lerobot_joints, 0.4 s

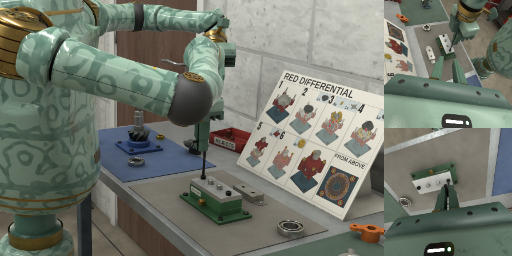R joints 79 5 -82 98 115 -120 -80, 385 48 138, 1 2 -100, -52 86 1, 6. L joints 87 74 -82 115 148 -70 -40, 411 209 255, 3 -77 -64, -100 -3 0, 22. Torso joints 371. Base. Camera 390 -1222 540, -2 96 -27, 100 3 3
{"right_j1.pos": 79.1, "right_j2.pos": 5.4, "right_j3.pos": -82.2, "right_j4.pos": 98.0, "right_j5.pos": 114.8, "right_j6.pos": -119.7, "right_j7.pos": -80.1, "right_grip.pos": 5, "left_j1.pos": 87.2, "left_j2.pos": 74.2, "left_j3.pos": -82.3, "left_j4.pos": 114.8, "left_j5.pos": 148.4, "left_j6.pos": -69.6, "left_j7.pos": -40.3, "left_grip.pos": 20, "t1.pos": 370.9, "forward.pos": 0.0, "left.pos": 0.0, "turn_left.pos": 0.0}

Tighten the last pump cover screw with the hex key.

{"right_j1.pos": 85.1, "right_j2.pos": 4.3, "right_j3.pos": -88.5, "right_j4.pos": 96.6, "right_j5.pos": 115.6, "right_j6.pos": -111.5, "right_j7.pos": -36.9, "right_grip.pos": 0, "left_j1.pos": 87.4, "left_j2.pos": 74.3, "left_j3.pos": -82.2, "left_j4.pos": 114.9, "left_j5.pos": 148.5, "left_j6.pos": -69.7, "left_j7.pos": -40.2, "left_grip.pos": 20, "t1.pos": 370.1, "forward.pos": -0.1, "left.pos": 0.0, "turn_left.pos": 0.0}
